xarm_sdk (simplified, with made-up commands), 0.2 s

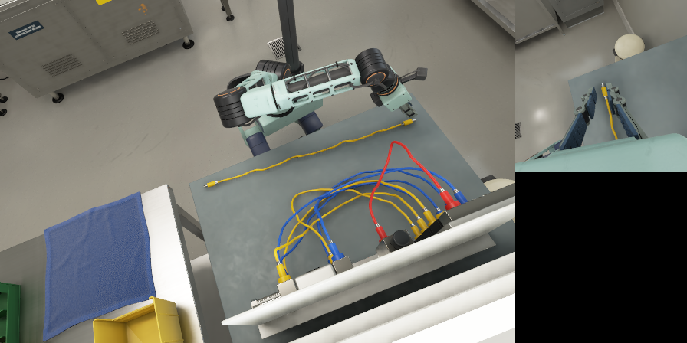R 411 267 87, 11 52 -85, 97 -23 -1, 24. Camera 803 -270 934, -47 5 -88, 45 87 -19
arm.set_servo_cartesian([411.0, 267.0, 87.5, -179.0, -31.9, 76.4])
arm.set_gripper_position(151)

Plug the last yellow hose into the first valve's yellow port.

arm.set_servo_cartesian([412.0, 267.0, 79.9, -179.0, -34.9, 76.4])
